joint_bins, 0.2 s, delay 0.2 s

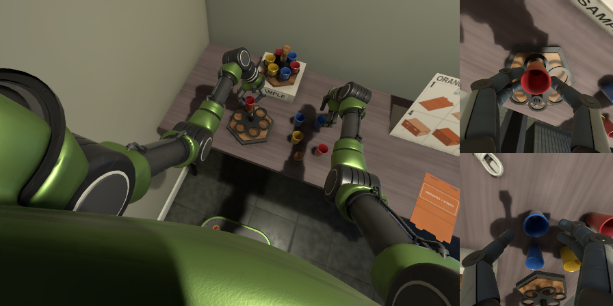R joints -1 32 55 14 -51 157, 719 -189 903, -2 -1 -100, -94 -33 3, 68, tips 0 -43 145, 12 42 146, -12 41 146. L joints -2 29 65 35 -78 112, 670 136 931, -1 2 -100, 38 -93 -2, 36, tips 0 27 146, 12 -26 146, -12 -26 147. Torso joints 735. Base. Camera 91 20 1717, 37 13 -92, 34 -94 0

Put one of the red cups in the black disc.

128 128 128 128 128 128 138 128 128 128 128 128 128 128 128 128 128 130 120 129 130 126 45 128 128 128 128 128 128 128 128 128 128 128 128 128
